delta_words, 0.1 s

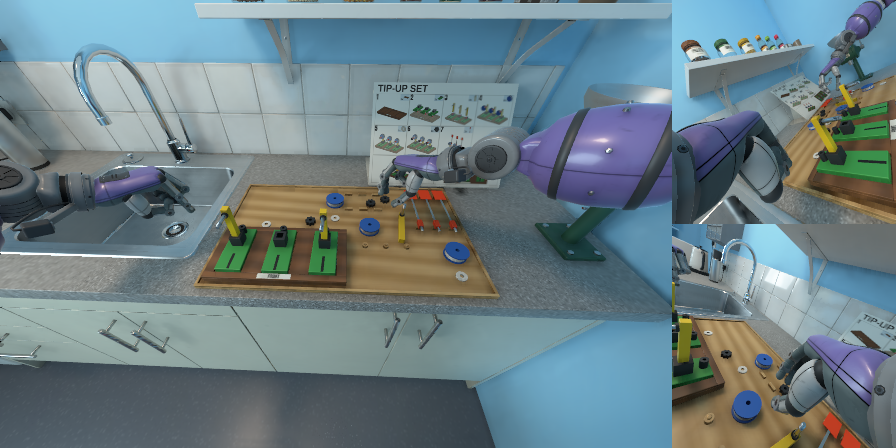R 127 316 423, -31 94 10, -50 -25 83, 25, tips 15 27 125, 24 67 126, 6 67 125, -10 40 66. L -318 309 368, 42 87 27, -64 49 -59, 0, tips 21 -44 80, 17 -48 125, 6 -43 74, -10 -40 66. Base. Head 2 44. Camera 423, 0 69 72, 100 0 0

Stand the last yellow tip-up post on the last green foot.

R right 2 down 21 away 3 tipnear 1 ccw 11 tipright 5 close 1t500500500m500500500r500500500 L right 0t500500500i500500500m500500500r500500500 B500500500
